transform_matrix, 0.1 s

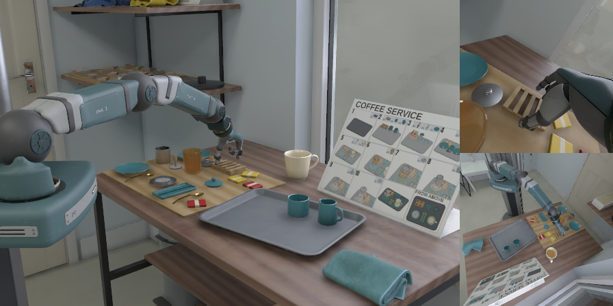R 417 727 51, -19 21 -96, 75 66 0, 51, tips 15 2 124, 15 92 125, 6 44 74. Base. Camera 508 -963 586, -5 96 -29, 100 4 -2
matrix: -0.631 0.753 -0.188 0.417 0.723 0.658 0.211 0.727 0.282 -0.003 -0.959 0.051; gripper: 0.051; thumb: 0.015 0.002 0.124; index: 0.015 0.092 0.125; middle: 0.006 0.044 0.074
base: 0.000 0.000 0.000

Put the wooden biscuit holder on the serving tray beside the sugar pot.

matrix: -0.631 0.753 -0.189 0.419 0.723 0.659 0.210 0.727 0.283 -0.004 -0.959 0.032; thumb: 0.015 0.001 0.124
